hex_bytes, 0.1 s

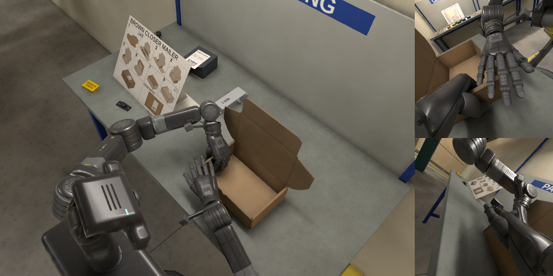R -25 1096 594, -9 89 45, -26 -46 85, 31, tips 55 104 74, 27 144 97, 4 155 100, -18 150 90, -42 126 81. L 18 1084 674, -22 96 -16, -60 0 80, 5, tips 15 -36 125, 21 -56 127, 4 -56 125, -13 -56 121, -28 -56 109. Base. Camera 1107, 0 80 60, 100 0 0

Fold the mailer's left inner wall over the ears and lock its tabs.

800800800800800800B4E8008008008008008008008008007FB7EE80E80F7E7813800800800800800800F297FA83A80D8007E08067FF7F28018007F1800800800800800800800
